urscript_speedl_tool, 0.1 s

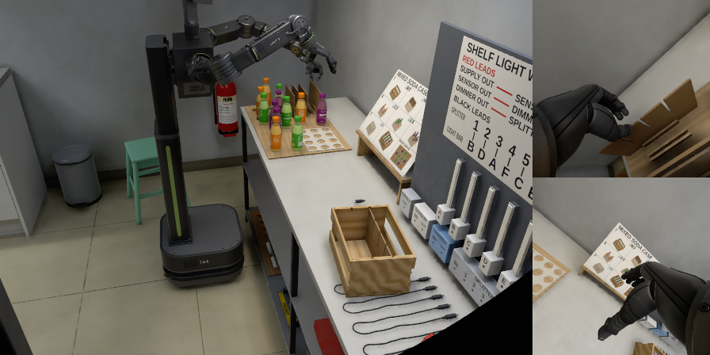R 196 555 1664, 0 100 0, 98 0 19, 81, tips 13 -10 103, 18 89 104, 3 90 105, -11 90 102, -24 88 86. L 253 823 2341, -1 100 0, -98 -1 -20, 14, tips 13 -26 105, 19 -53 105, 6 -53 105, -8 -34 55, -18 -33 50. Base. Camera 1806, 0 52 85, 100 1 0

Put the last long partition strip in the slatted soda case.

speedl(in_tool([0.000, 0.000, 0.000, 0.00, 0.00, 0.00]), a=5) # right
rq_move(0) # right
set_thumb([0.000, 0.000, 0.000]) # right
set_index([0.000, 0.000, 0.000]) # right
set_middle([0.000, 0.000, 0.000]) # right
set_ring([0.000, 0.000, 0.000]) # right
set_little([0.000, 0.000, 0.000]) # right
speedl(in_tool([-0.002, -0.011, 0.020, 0.00, 0.00, 0.00]), a=5) # left
rq_move(208) # left
set_thumb([0.000, 0.000, 0.000]) # left
set_index([0.000, 0.000, 0.000]) # left
set_middle([0.000, 0.000, 0.000]) # left
set_ring([0.000, 0.000, 0.000]) # left
set_little([0.000, 0.000, 0.000]) # left
set_base([0.000, 0.000, 0.00])
